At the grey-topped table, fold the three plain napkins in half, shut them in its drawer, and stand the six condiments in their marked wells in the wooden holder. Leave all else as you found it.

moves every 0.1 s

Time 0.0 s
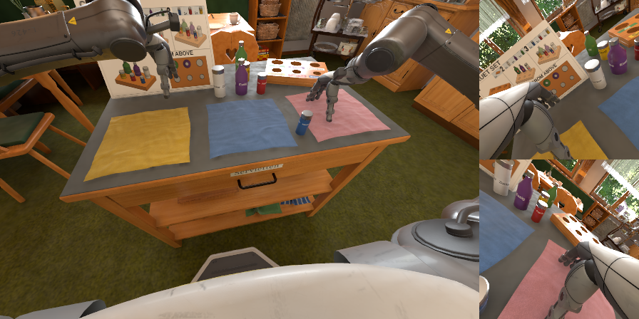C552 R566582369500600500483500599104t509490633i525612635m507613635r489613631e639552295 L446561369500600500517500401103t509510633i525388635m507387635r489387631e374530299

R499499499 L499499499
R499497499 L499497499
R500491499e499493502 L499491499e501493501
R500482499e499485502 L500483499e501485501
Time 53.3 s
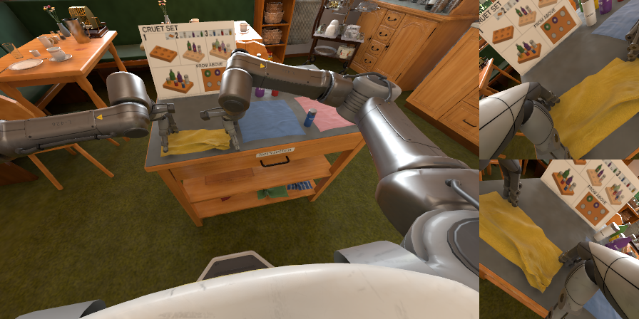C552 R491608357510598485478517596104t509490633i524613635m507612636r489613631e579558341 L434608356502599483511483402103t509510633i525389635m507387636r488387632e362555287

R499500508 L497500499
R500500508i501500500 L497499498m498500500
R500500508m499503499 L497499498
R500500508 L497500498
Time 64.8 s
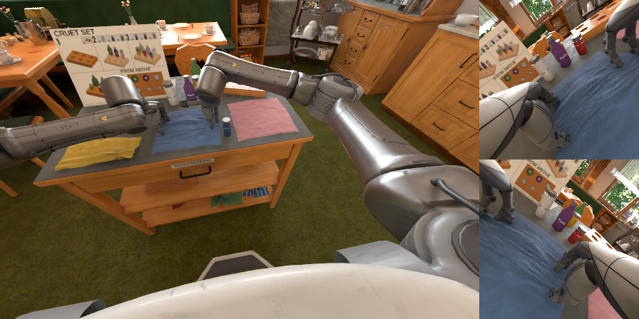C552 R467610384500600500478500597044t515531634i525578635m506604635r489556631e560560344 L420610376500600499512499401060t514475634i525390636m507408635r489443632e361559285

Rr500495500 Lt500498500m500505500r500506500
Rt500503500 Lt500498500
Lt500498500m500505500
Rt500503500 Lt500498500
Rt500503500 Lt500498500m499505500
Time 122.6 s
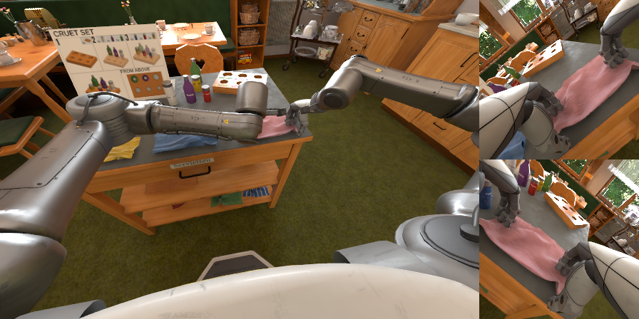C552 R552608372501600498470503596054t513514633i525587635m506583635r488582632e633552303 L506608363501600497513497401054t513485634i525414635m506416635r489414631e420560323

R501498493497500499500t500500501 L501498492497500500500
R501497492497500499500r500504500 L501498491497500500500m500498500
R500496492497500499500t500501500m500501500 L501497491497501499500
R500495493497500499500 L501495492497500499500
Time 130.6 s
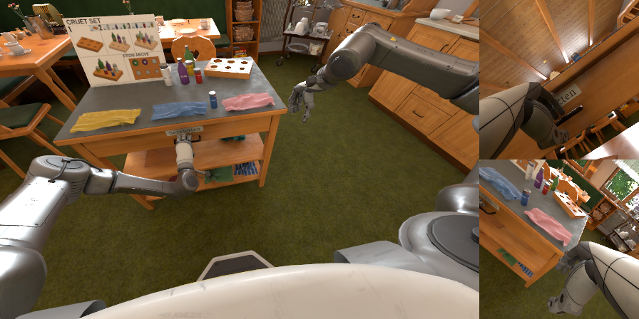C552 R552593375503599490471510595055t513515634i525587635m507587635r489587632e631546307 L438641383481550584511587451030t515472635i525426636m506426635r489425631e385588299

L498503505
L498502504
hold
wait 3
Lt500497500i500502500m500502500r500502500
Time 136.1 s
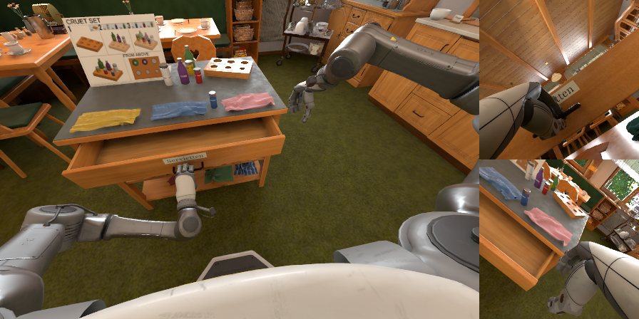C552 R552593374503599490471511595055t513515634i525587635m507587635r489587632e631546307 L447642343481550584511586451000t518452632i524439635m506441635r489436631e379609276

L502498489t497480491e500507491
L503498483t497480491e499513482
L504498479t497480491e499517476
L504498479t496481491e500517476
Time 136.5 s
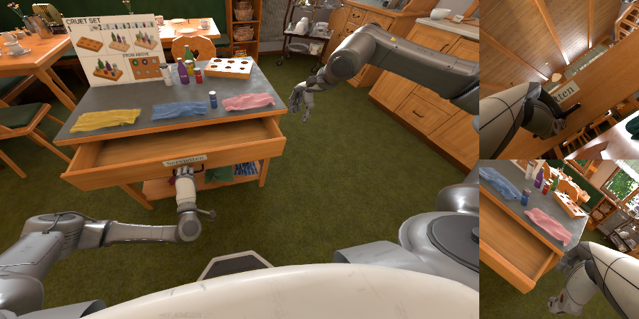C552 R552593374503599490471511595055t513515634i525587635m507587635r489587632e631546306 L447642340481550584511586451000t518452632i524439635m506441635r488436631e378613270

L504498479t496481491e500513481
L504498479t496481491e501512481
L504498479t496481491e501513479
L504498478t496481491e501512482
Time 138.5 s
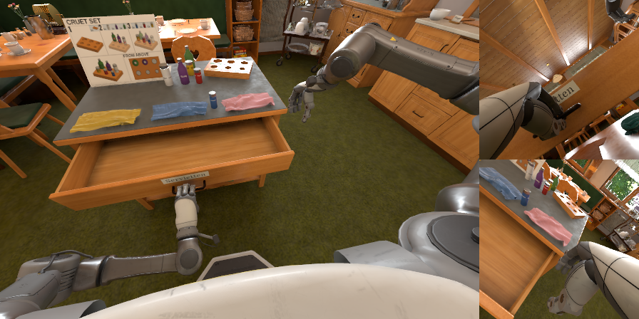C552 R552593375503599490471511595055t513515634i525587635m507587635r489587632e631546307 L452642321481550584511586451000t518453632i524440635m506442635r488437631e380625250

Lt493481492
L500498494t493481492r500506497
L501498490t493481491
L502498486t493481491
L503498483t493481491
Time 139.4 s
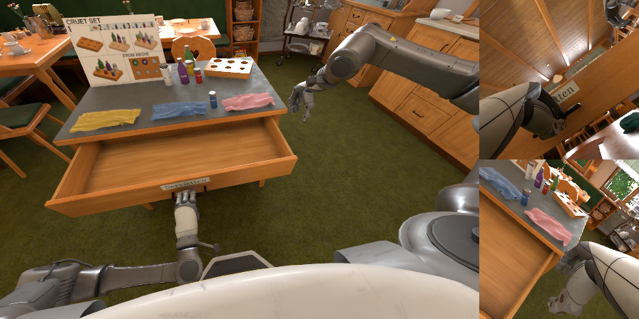C552 R552593375503599490471511595055t513515634i525587635m507587635r489587632e631546307 L453642314481550584511586451000t518452632i524440635m506442635r488437631e381627245

Lt493481491
Lt493481491
Lt493481491
Lt495486494i499513495m500505498r501504498
L500498496t498495498i500505498m500502499r500501499
Lt500501500i499500500m500499500r499500500
L500499497i499499500r499500500
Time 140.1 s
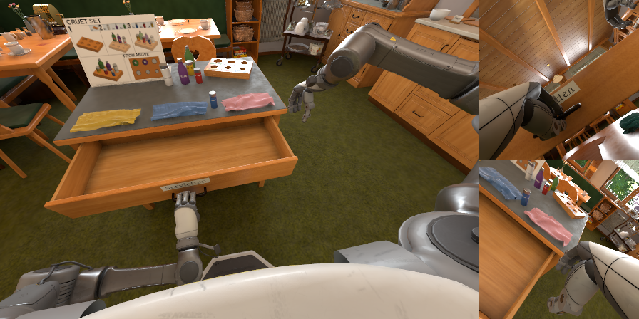C552 R552593375503599490471511595055t513515634i525587635m507587635r489587632e631546307 L454642313481550584511586451000t518454633i524438635m506440636r488435631e381627244

Lm500499500r500499500
Lt500500499i500500499
L499498498t500502499i500498499m500498499r500497499
L500498497t498509500i500494499m500492499r500494500
L500498496t497516501i500489500m500487499r501490500
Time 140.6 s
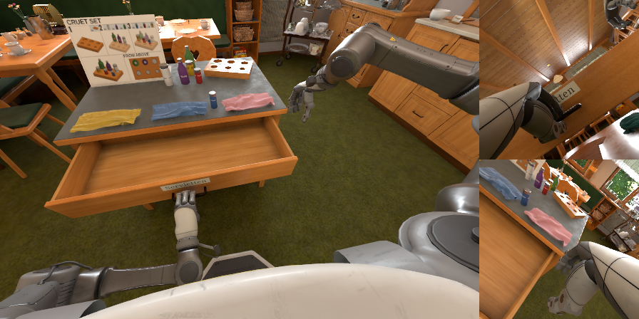C552 R552593375503599490471511595055t513515634i525587635m507587635r489587632e631546307 L454642313481550584511587451006t517458632i524434635m506436635r488431630e381627244

L501497494t497515502m500487499
L501496493t499508501i501495501m501495500
L502494489i501500501m501500501r500500501
L502492487i501502500m500503500r500502501e501503488
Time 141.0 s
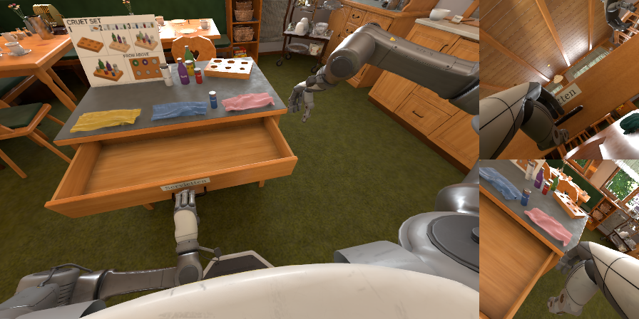C552 R552593375503599490471511595055t513515634i525587635m507587635r489587632e630546307 L454640310481550584511587451029t515471634i525426636m507426635r489424631e381628243

L502491488i500502500m500502500r500503500e501504484
L501490491e501503485
L499486495501500500500
L496481498
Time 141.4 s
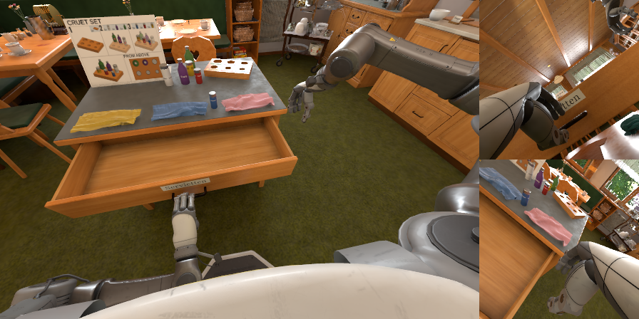C552 R552593375503599490471510595055t513515634i525587635m507587635r489587632e630546307 L455636307481550584511587451027t515471634i525427636m507427635r489427631e382629237

L493475500503500500500
L491471500504500501500
L490469501504500501500e490491507
L490468501503500501500e490490509
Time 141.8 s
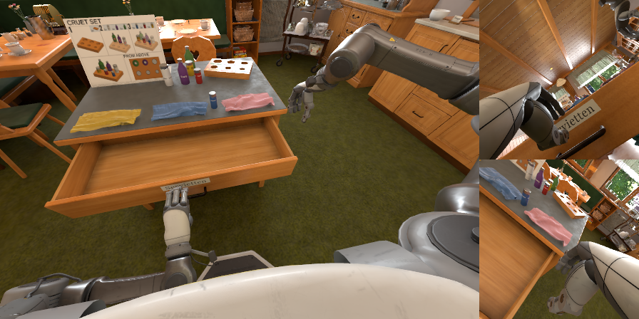C552 R552593375503599490471511595055t513515634i525587635m507587635r489587632e630546307 L452625307480547586510588454027t515471634i525428636m507427635r489427631e378626238

L492470503503500500500e492492510
L493473505e494494509
L494477513501500500500e496494513
L495481522498500500500e497492518
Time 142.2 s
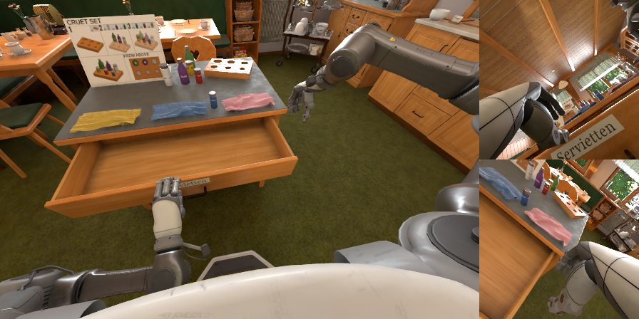C552 R552593375503599490471510595055t513515634i525587635m507587635r489587632e631546307 L449614310480545587510589456027t515471634i525428636m507427635r489427631e375623243

L494483533496500499500e497489525
L492484541494500499500e495486529
L491485546493500498500e494484531
L491485546492501498500e495482531
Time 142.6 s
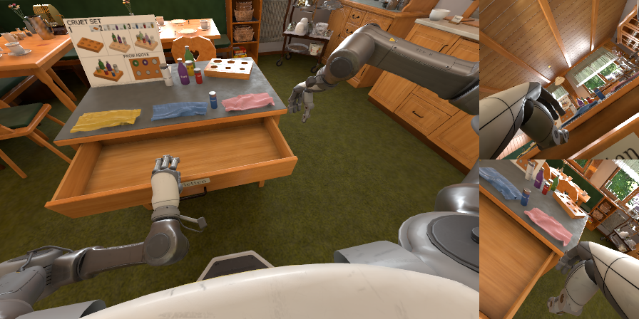C552 R552593375503599490471511595055t513515634i525587635m507587635r489587632e631546307 L446608326481552583511585449027t515471634i525428636m507427635r489427631e374618254

L494485543491501498500e497483531
L497486539491501498500e501485530
L502487538490500498500e506486534
L505487539488500497500e511487537
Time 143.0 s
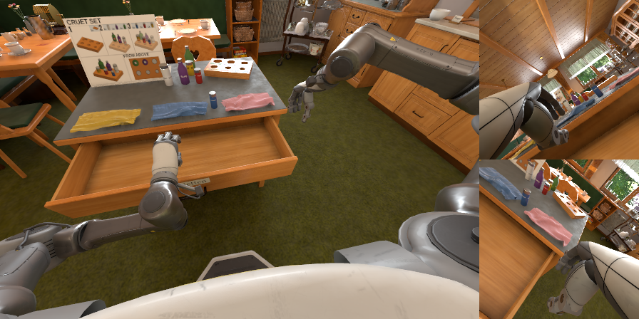C552 R552593375503599490471510595055t513515634i525587635m507587635r489587632e631546307 L445603343484563576513577438027t515471634i525428636m507427635r489427631e374612266

L510487540487500497500e514486540
L513488540486501497500
L515488540485501497500
L515489537486500497500
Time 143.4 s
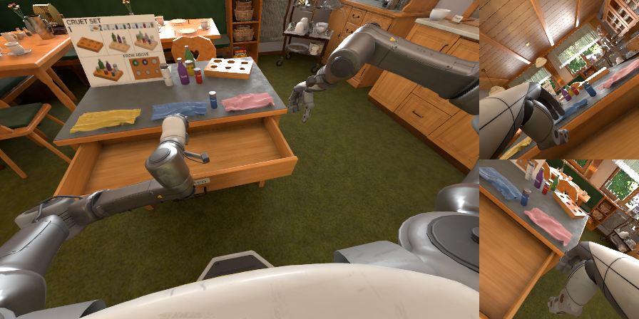C552 R552593375503599490471511595055t513515634i525587635m507587635r489587632e631546307 L450599359487578561515563424027t515471634i525428636m507427635r489427631e381606282

L511492523491500498500
hold
hold
hold
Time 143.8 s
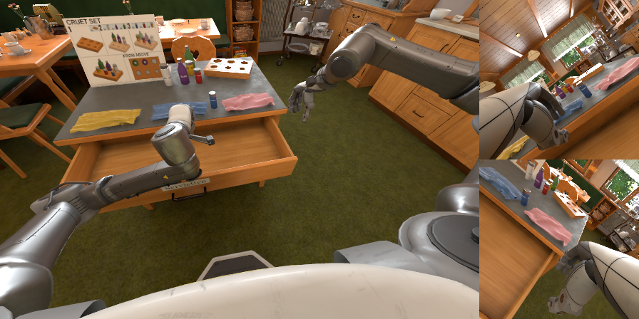C552 R552593375503599490471511595055t513515634i525587635m507587635r489587632e631546307 L453597365489583555516556419027t515471634i525428636m507427635r489427631e386604289

L499500500
hold
R496499506t501503500i500497500m500497500r500496500 L505497506497500499500t499504500i500496500m500496500r500496500e505494510
R490499519502500500500t500504500i500498500m500499500 L515493517492500498500t499508500i500492500m500492500r500492500e517488523
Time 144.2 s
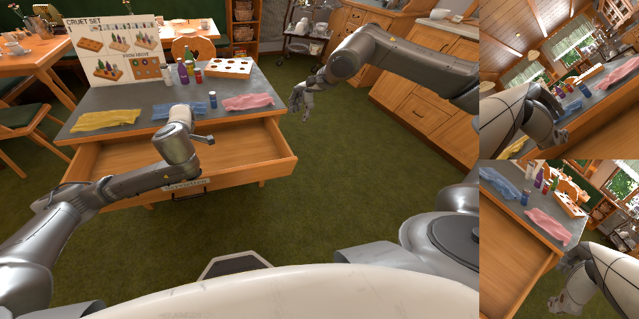C552 R552593376503599490471510595054t513516634i525586635m507586635r489586632e630547308 L453597366489584554516555418029t515472634i525427636m507427635r489426631e386603290

R486500529t501514498i500493499m500496499 L523490527489500498500t499509500i500491500m500491500r500491500e527484532
R486500533503500501500t500501500i500498500m500498500 L526491531488501498500e531483532
R487500530t500506500i500496500m500497500 L524492529489501498500e530484529
R487499528503500500500t499495501i500501501m500500501 L523492527490501497500e528484525
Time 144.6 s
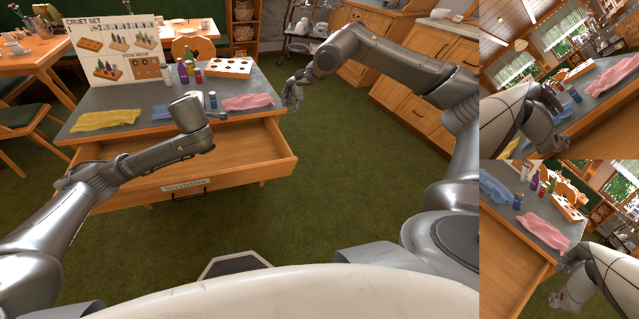C552 R547593388502600492470508595044t514522634i525582635m507583635r489583632e623550316 L463595377492592539517540410046t513481634i525418636m507418635r489417631e398596302

R487500527503500500500i500501500 L522494525490501497500
R487500526 L520495526490500498500
R488501524503500500500 L519496525491500498500
R489501523 L518496523492501498500
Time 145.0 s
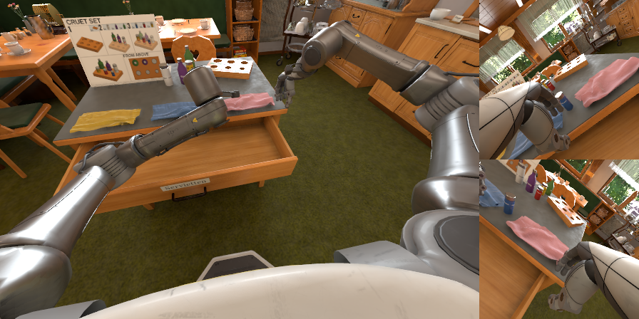C552 R542594399502600495470506595047t513519634i525583635m507583636r489583632e615552323 L472594388495597525518526405047t513481634i525418636m507418635r489417631e409590311

R489501521502500501500 L516498521493501498500
R490501520502500501500 L514500521494501498500
R491502519 L513501521494501498500
R491504518502500500500 L513503520494501499500
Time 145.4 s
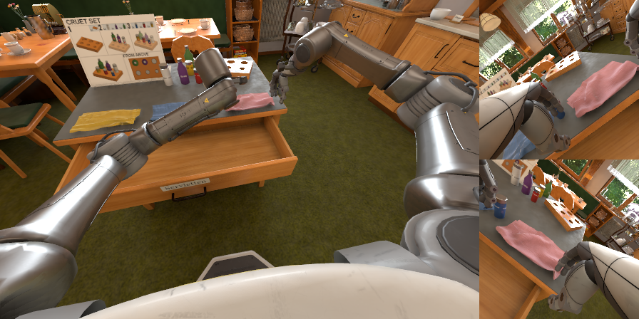C552 R538595408501600496470504595047t513519634i525583635m507583636r489583632e609554327 L479594397498599515517515403047t513481634i525418636m507418635r489417631e418584316

R491505517502500500500 L512505519494501499500
R491506516502500500500 L512506518495501499500
R492506515502500500500 L510507517495501499500
R493507514 L510510516495501499500
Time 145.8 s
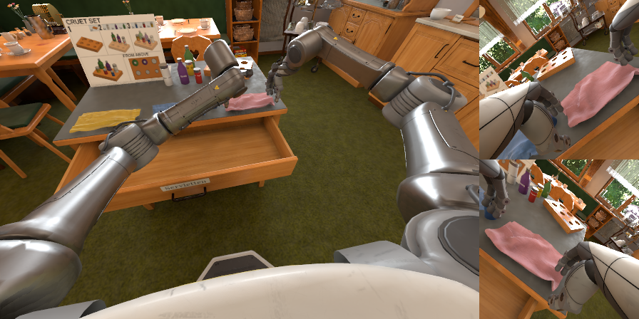C552 R534598416501600498470502595047t513519634i525583635m507583636r489583632e603556331 L484597404499600506516506401047t513481634i525418636m507418635r489417631e427579319

R493508512502500500500 L508511515496501499500
R494508511 L508512515497501499500
R495506508 L505509511498501499500
L502504505
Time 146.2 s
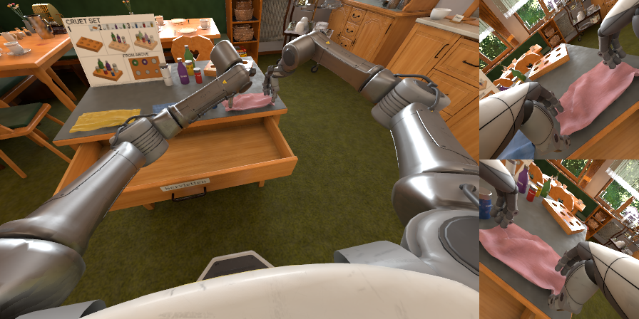C552 R532602421500600499470501595047t513519634i525583635m507583636r489583632e598558333 L487602410500600500514500401047t513481634i525418636m507418635r489417631e434576320

hold
L499499498
R499499499
R499502499m500499500r500498500 L499502498t500499500i500501500r500502500
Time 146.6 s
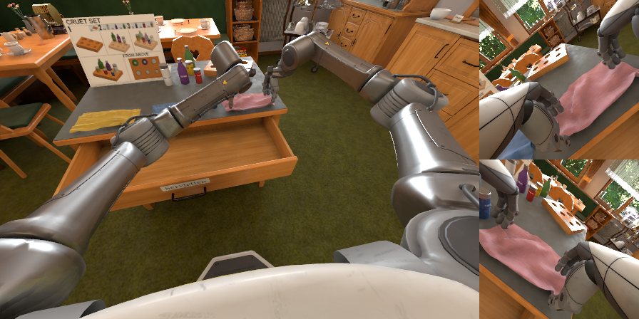C552 R532602421501600500470500595047t513519634i525583635m507583636r489583632e598558333 L488602410500600500514500401047t513481634i525418636m507418635r489417631e434577321

R499507498501500501500t500505500i500497500m500498500 L499507497501500500500t500494500i500504500m500501500e497503499
R499510498t500501500i500499500 L498511496t500499500i500502500r500501500
R499511498502500501500t500503500i500499500 L498511496501500500500t500497500i500502500r500501500
R499509498t500499500i500499500m500499500 L498509497501500500500t500501500i500499500m500501500
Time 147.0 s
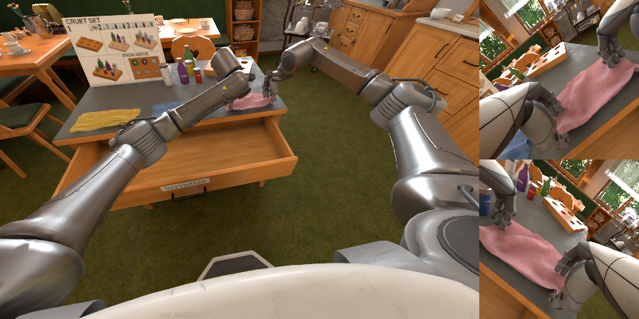C552 R532606421499600501470499595043t514522634i525581635m507581636r489581632e599560332 L487606409500600501514501401042t514478634i525420636m507419635r489419631e432579320

R499508498 L498507498
R499505499 L499506498
R499504499 L499505498
R499503499 L499504498
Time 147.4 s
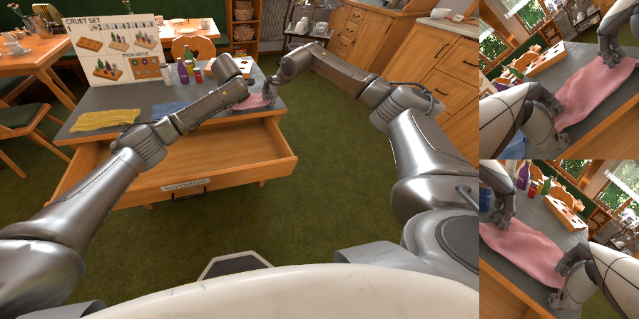C552 R532609421499600502470498595043t514521634i525580635m507580636r489581632e599562332 L487609409500600501514502401042t514478634i525420636m507419635r489419631e432581319

R499503498 L499503499
R499502498 L499502499
R500501499 L499501499
L499501499
